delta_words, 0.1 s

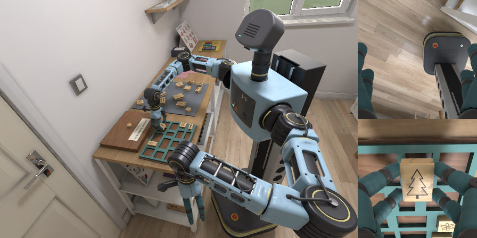R -205 721 824, 0 100 0, 34 0 94, 33, tips 18 -25 131, 19 24 131, -19 24 131, -19 -25 131. L -33 596 295, 0 100 0, -22 0 98, 112, tips 19 66 131, 19 -66 131, -19 -66 131, -19 66 131. Base. Camera 777, -8 64 77, 99 12 0

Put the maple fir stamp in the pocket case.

R right 1 down 2 away 1 close 15t500509498i500486496m500487496r500514496 L right 0 B500500500
